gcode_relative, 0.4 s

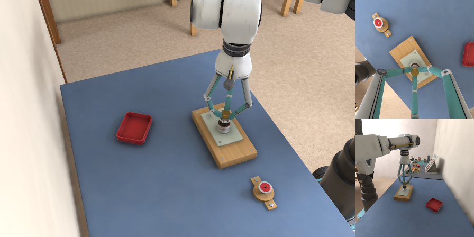R 462 -110 101, 0 0 -100, 51 -86 0, 18, tips 0 -15 199, 13 8 199, -14 8 199. Camera 748 445 759, -18 -64 -75, -96 26 0

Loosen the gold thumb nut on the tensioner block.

G91 G1 X-0.1 Y0.9 Z1.2 A0.0 B0.1 C46.3 S3.2
M100 (index) 0.1 -1.0 -0.6
M100 (middle) 1.2 -0.1 -0.6
